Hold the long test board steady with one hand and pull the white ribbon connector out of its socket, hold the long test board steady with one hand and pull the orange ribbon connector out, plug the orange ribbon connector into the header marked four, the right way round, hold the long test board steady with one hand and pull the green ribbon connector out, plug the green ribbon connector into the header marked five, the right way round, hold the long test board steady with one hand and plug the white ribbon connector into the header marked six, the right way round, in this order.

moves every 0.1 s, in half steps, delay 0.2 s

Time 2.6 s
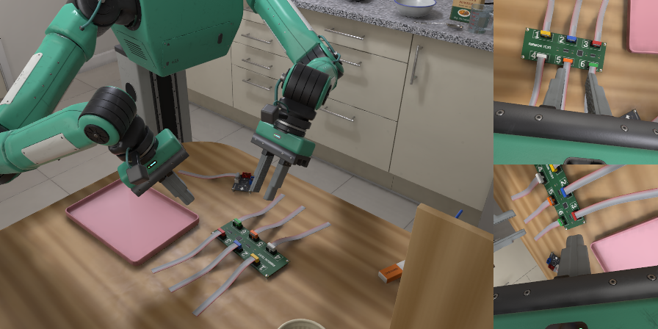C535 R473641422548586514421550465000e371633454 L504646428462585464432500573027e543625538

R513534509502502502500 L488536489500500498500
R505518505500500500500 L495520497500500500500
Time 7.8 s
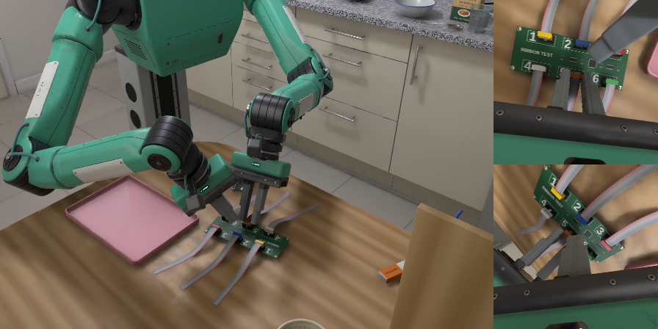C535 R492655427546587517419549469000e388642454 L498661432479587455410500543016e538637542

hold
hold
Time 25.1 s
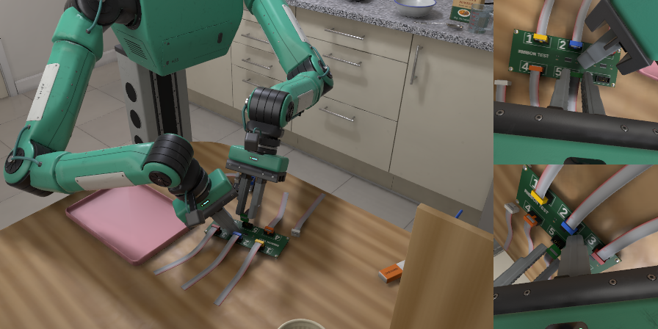C535 R491664429548586516419551470000e385646458 L498659432477587456411499546016e538635541

L500500500498500500500
L502504500
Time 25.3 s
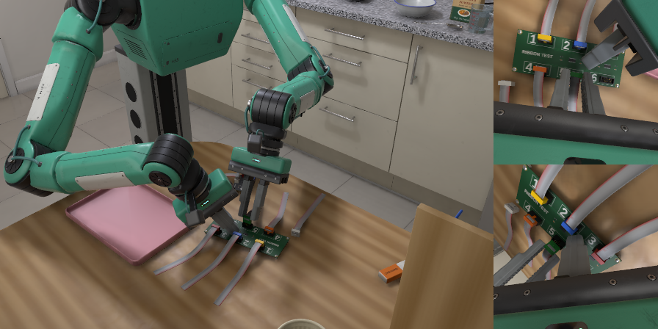C535 R491664429548586516419551470000e385646458 L498659432477587456411499545016e538635541

L502506500
L500506500
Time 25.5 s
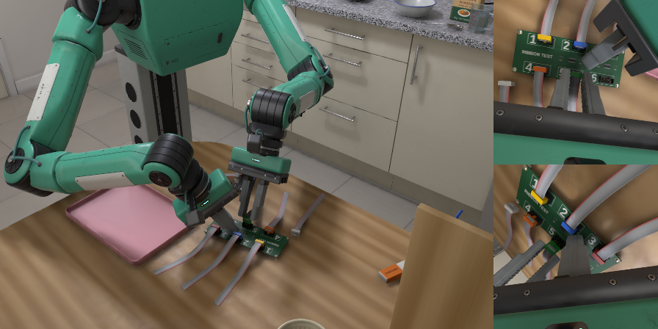C535 R491664429548586516419551470000e385646458 L498659431477587456411500545016e538635541

L500508500
L500510500
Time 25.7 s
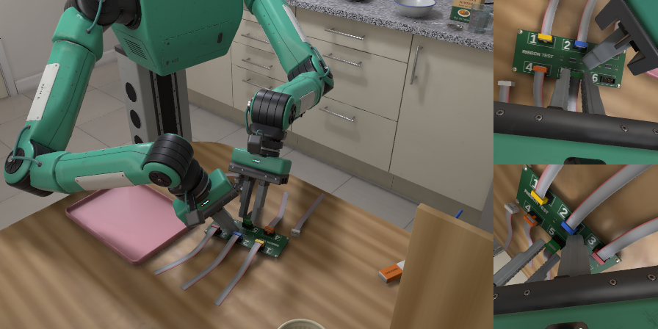C535 R491664429548586516419551470000e385646458 L498660431477586455411500545016e538635542

L500514500
L500516500
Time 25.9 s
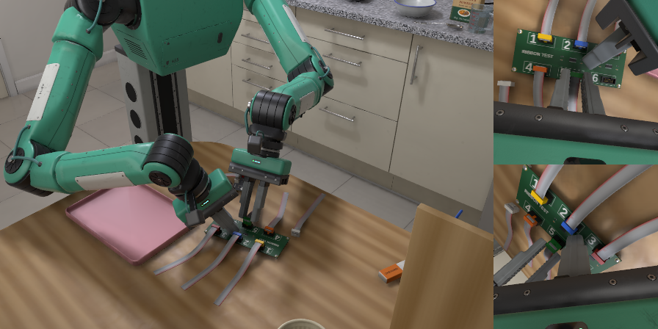C535 R491664429548586515419551470000e385646458 L498660431477586455411500545016e538636542

L500520500
L500522500
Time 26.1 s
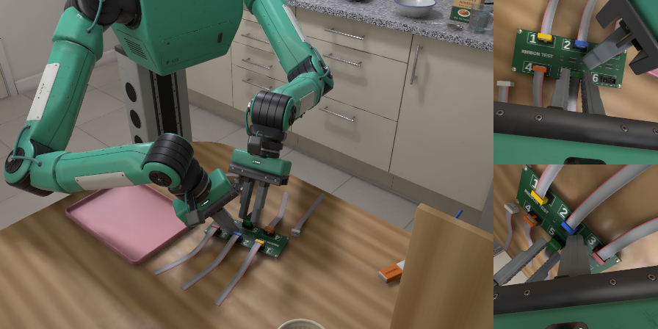C535 R491664429548586515419551470000e385646458 L498661431477586455411500545016e538636542

L500524500
L500524500
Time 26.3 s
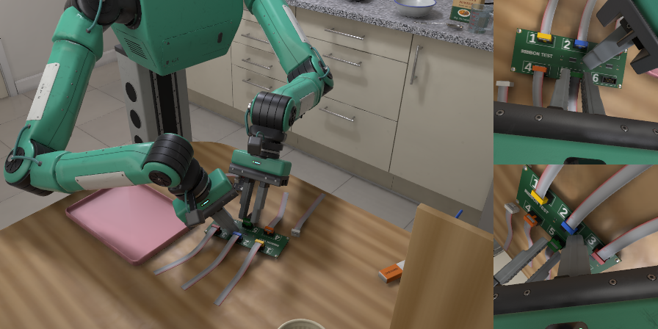C535 R491664429548586515419551470000e385646458 L498661431477586454411500545016e538636542

hold
hold
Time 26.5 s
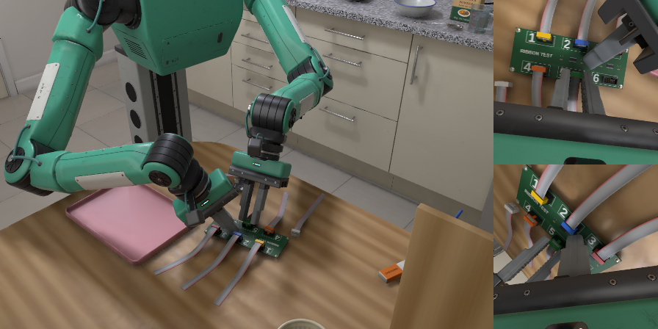C535 R491664429548586515419551470000e385646458 L498662431477586454411500545016e538637542

L500510500
L500504500502500498511
L500502500
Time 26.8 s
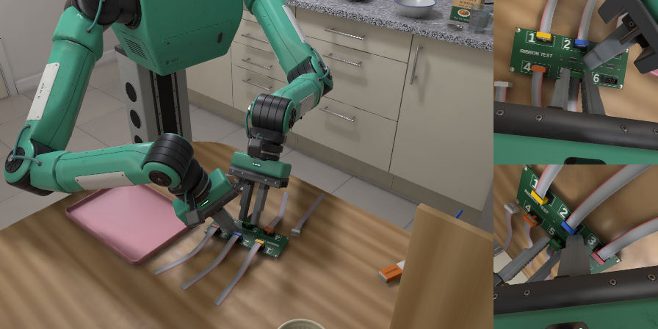C535 R491664429548586515419551470000e385646458 L498662431477586454411500545016e538637542

hold
L500498502
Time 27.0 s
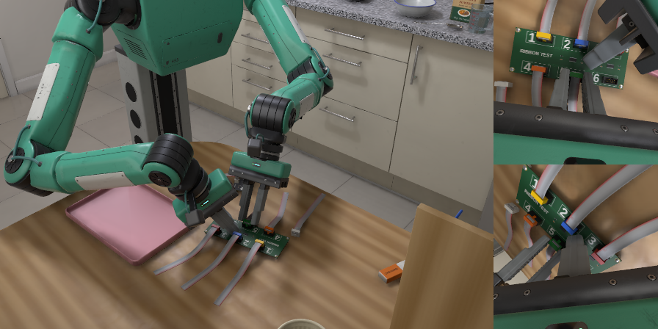C535 R491664429548586516419551471000e385646458 L498662431477586455411501545027e538636542

L500496502
L502482498502500500500
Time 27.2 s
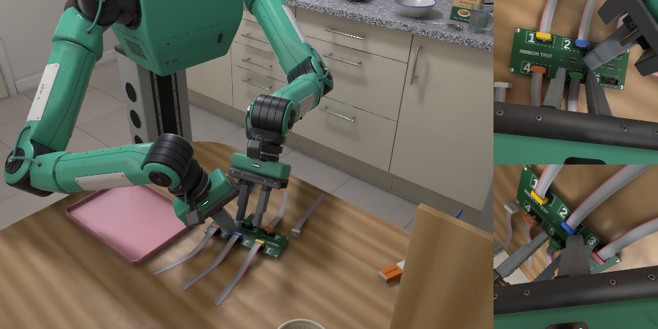C535 R491664429548586516419551471000e385646458 L498662431477586455411501545027e538636542

L504470493
L512474482
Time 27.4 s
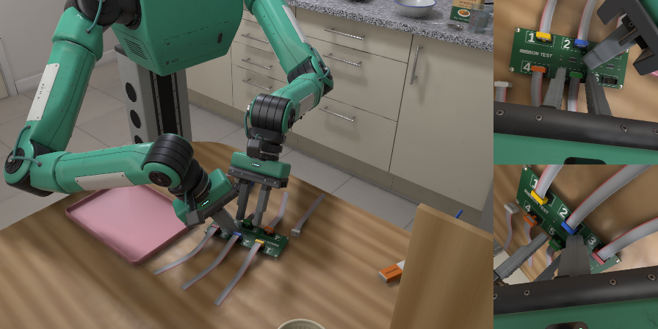C535 R491664429548586516419551471000e385646458 L498661431477587455411500545027e538635541

L519490475
L516504483
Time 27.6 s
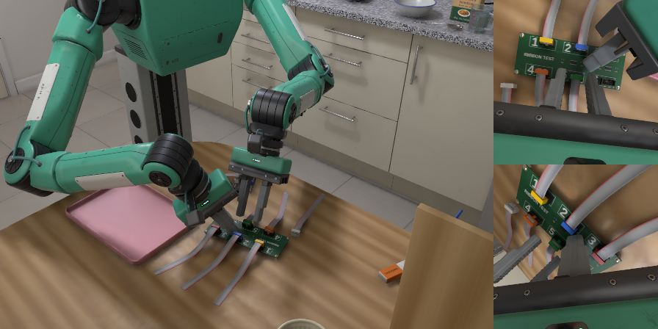C535 R491664429548586516419551470000e385646458 L499658429477587456411500546027e538633540

L505510493
L500518500
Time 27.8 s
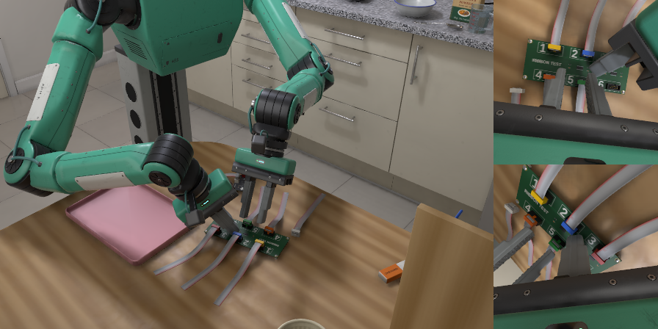C535 R491664429548586516419551471000e385646458 L501658427477587456411500546027e538631539

L500518502
L502516502
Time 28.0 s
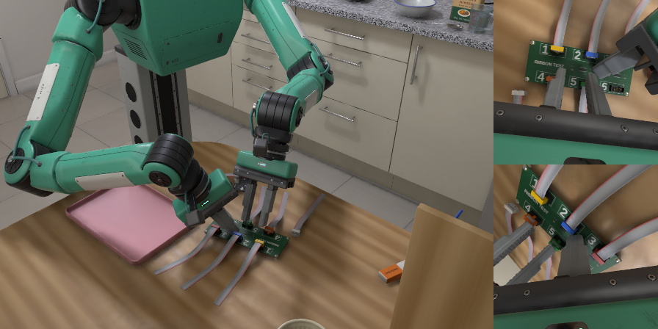C535 R491664429548586516419551471000e385646458 L501659427477587456411500546027e538632539

L502516500502500498500
hold
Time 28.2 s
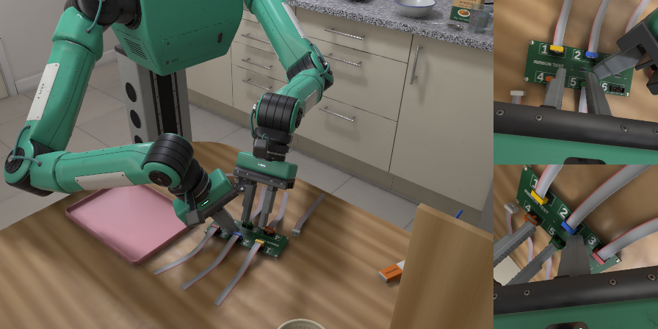C535 R491664429548586515419550470000e385646458 L501659427477586455411500546026e538632539

hold
L502502500
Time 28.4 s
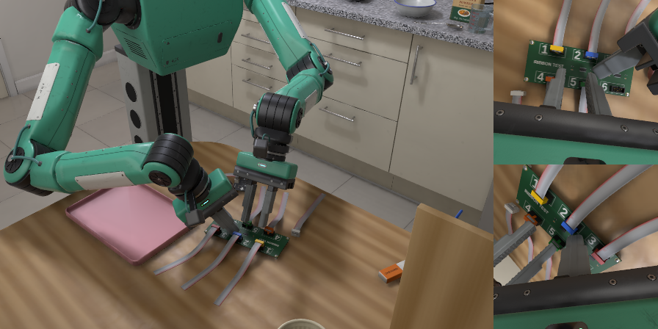C535 R491664429548586515419551470000e385646458 L501659427477586455411500546027e538632539

L504490501e496498497
L514480501
L526478501502498498505
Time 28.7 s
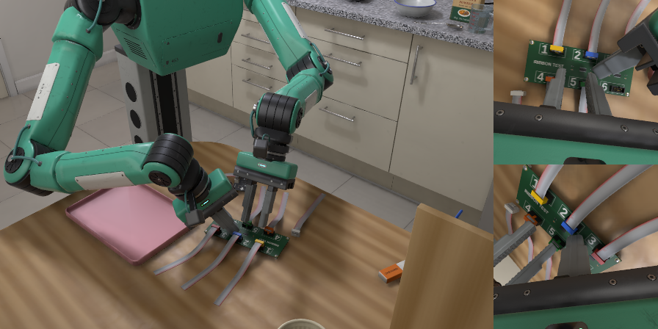C535 R491664429548586515419551470000e385646458 L501659427477587456411500546027e538632539

L547484501507494497500
L561496502509492496500
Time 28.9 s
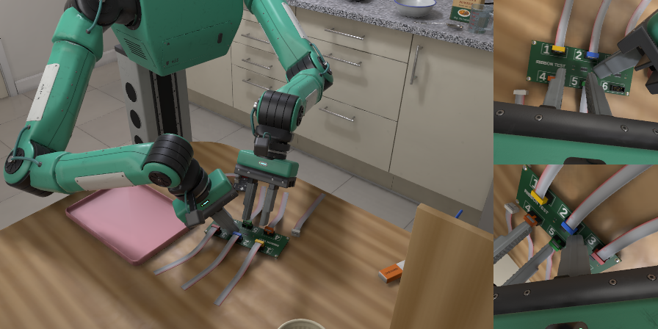C535 R491664429548586516419551471000e385646458 L502658427477587456411500546027e538631538

L569506500509492496500
L567516499507492495500
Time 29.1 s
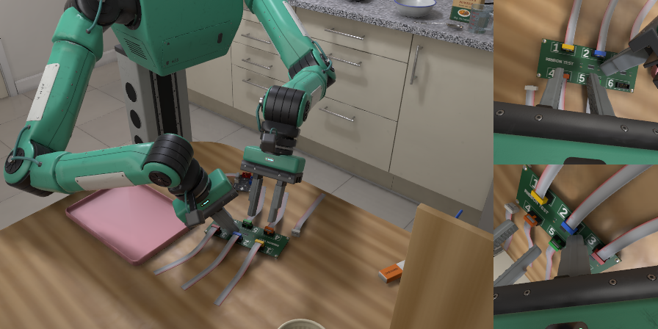C535 R491664429548586516419551470000e385646458 L508656427480589458410500543032e540628538

L555524501507494495500
L536526501505496497500
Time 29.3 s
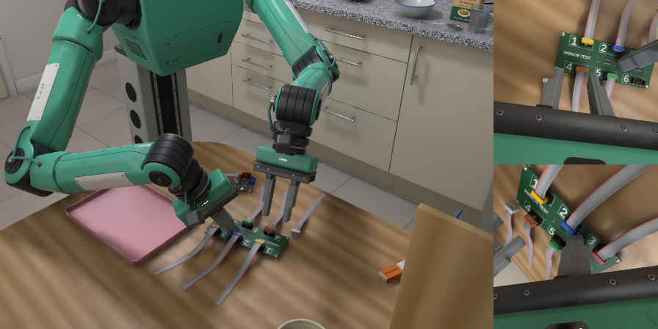C535 R491664429548586516419551470000e385646458 L515657427482590460409500541032e542626538

L518526500
L508524502
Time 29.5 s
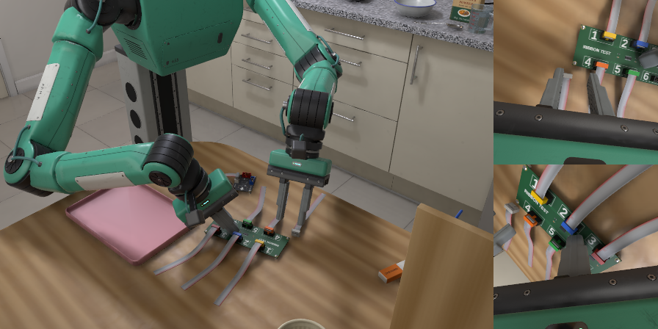C535 R491664429548586516419550471000e385646458 L520659427484591462408500539032e543626538

L500518500
L500510500
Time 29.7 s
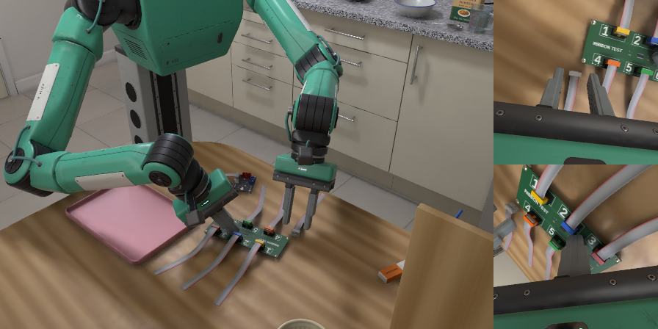C535 R491664429548586516419551470000e385646458 L522662427485591462408500538032e543627539

hold
L502502502
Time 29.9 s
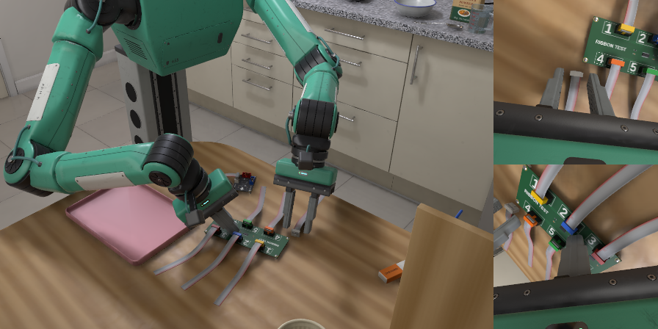C535 R491664429548586516419551470000e385646458 L522663427485591462408500538032e542627539

hold
hold
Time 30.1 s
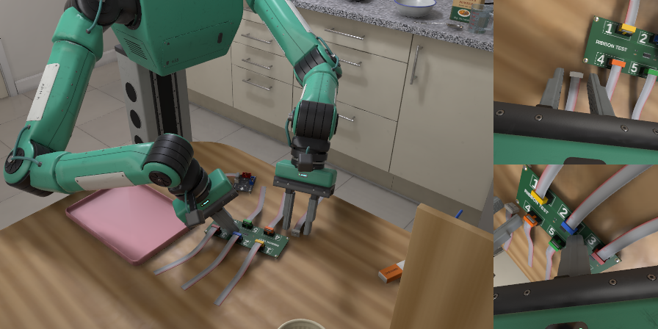C535 R491664429548586516419551470000e385646458 L522664427485591462408501538032e542627539

L500500500500500500468
hold
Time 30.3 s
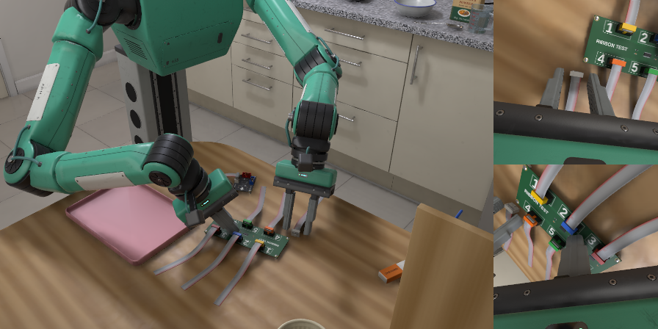C535 R491664429548586516419551470000e385646458 L522664427485591462408501538032e542627539

hold
hold
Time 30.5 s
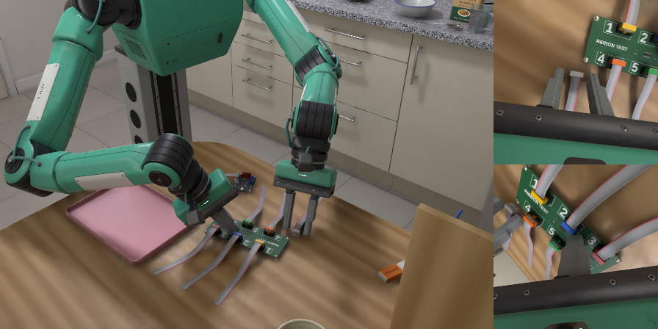C535 R491664429548586516419551470000e385646458 L522664427485591462408501538016e542627539

L500498500
L500492500503500496500
L502484502505500493500
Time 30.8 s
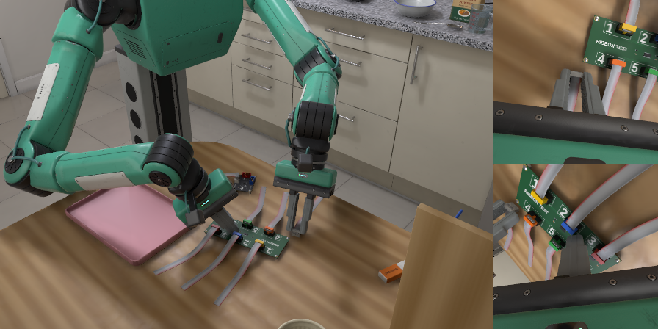C535 R491664429548586516419551470000e385646458 L522664427485591462408501538016e542627539

L500474502
L498466502
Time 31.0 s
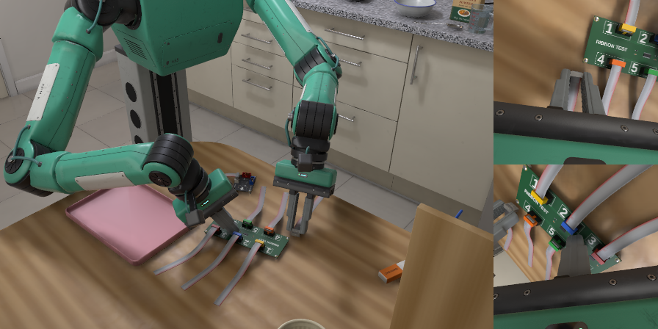C535 R491664429548586516419551470000e385646458 L522664427486592463408501538016e542627538

L491460502e497492495
L480460506498500502500
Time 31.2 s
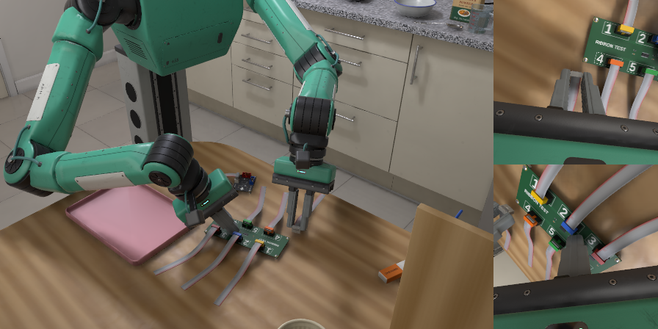C535 R491664429548586516419551470000e385646458 L522661427488593464408503538016e542625537

L461466513497502504500
L448470516495504503500
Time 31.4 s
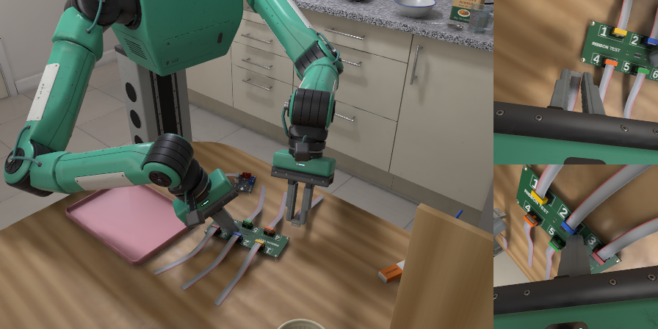C535 R491664429548586516419551470000e385646458 L521657427488593464408503538016e542624537

L433478519495506505500
L426484522493506507500
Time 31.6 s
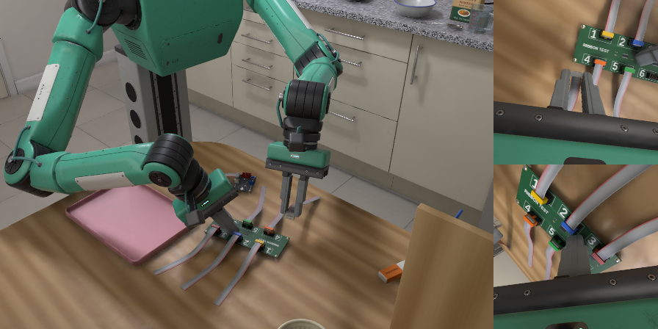C535 R491664429548586516419551470000e385646458 L518653428487592463408502539016e542624537

L422494523493506507500
L424504524493506505500
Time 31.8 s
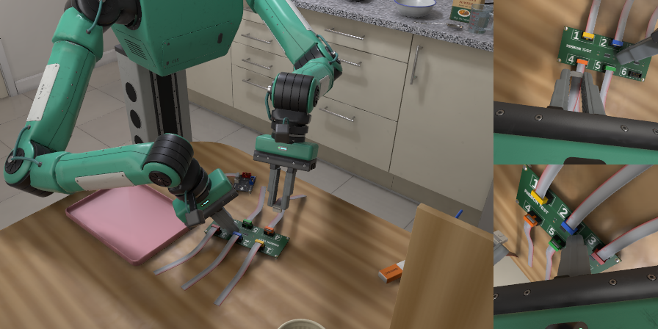C535 R491664429548586516419551470000e385646458 L509650431484591461409501541016e542627538

L429514520495506505500e478534510
L439522518495504505500
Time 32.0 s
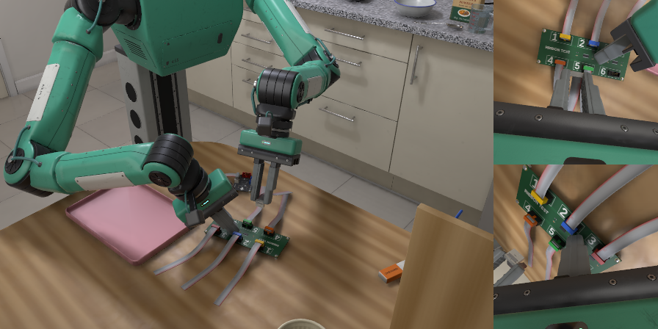C535 R491664429548586516419551470000e385646458 L503650433482590459409501542016e541629539

L456530514497504504500
L471534511497502504500
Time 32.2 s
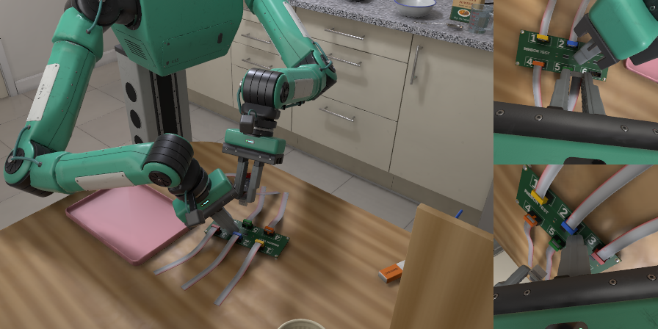C535 R491664429548586516419551470000e385646458 L493651435479588457410500544016e538634540

L485530505
L498524502
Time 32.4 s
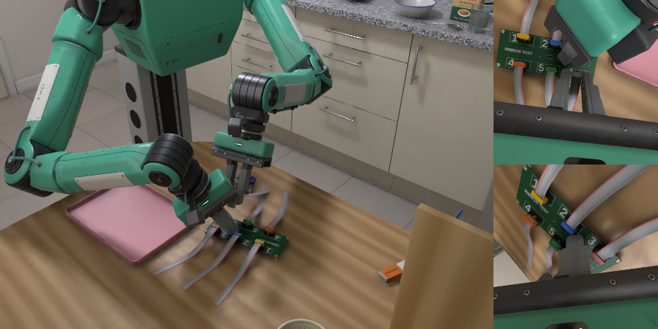C535 R491664429548586516419551470000e385646458 L489655437478587457411500546016e537636541

L502514500
hold
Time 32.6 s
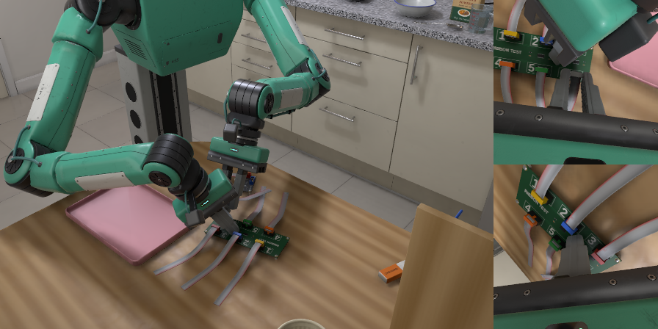C535 R491664429548586516419551470000e385646458 L488658437477587456411499545016e536638542

hold
hold
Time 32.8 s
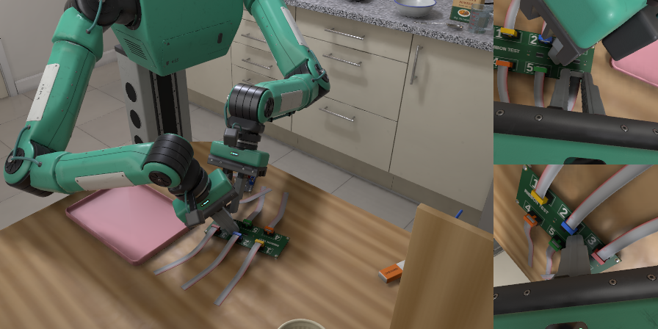C535 R491664429548586516419551470000e385646458 L488659437477587456411499545016e536638542

L502502500
L502504500
L500506502
